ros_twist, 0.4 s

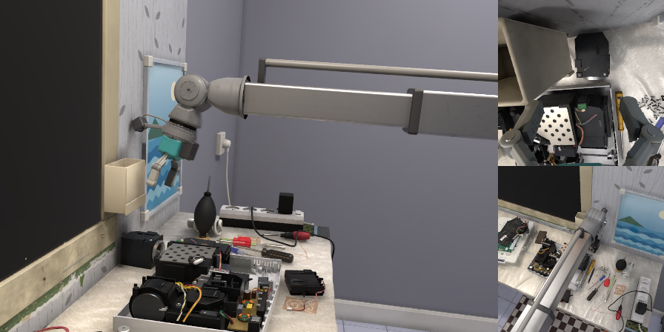R 771 728 884, 8 32 -94, 61 -76 -20, 70. Camera -37 1121 1092, 79 -59 -17, -59 -80 6

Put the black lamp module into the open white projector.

twist: {linear: {x: 0.000, y: 0.000, z: -0.096}, angular: {x: 0.04, y: -0.01, z: 0.00}}
gripper: {position: 0.070}
